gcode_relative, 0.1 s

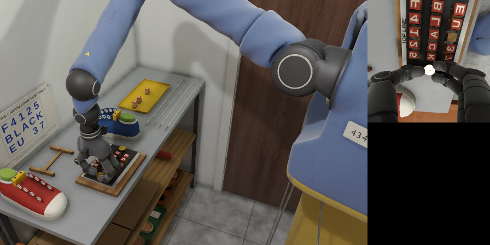R 412 -715 861, 0 0 -100, -30 95 0, 14, tips 0 -19 158, 15 18 161, -15 17 160. Base. Camera 856 -39 1670, -64 -47 -60, -61 80 2

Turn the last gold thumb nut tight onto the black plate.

G91 G1 X0.0 Y-0.2 Z1.0 A0.1 B0.0 C-3.2 S0.0
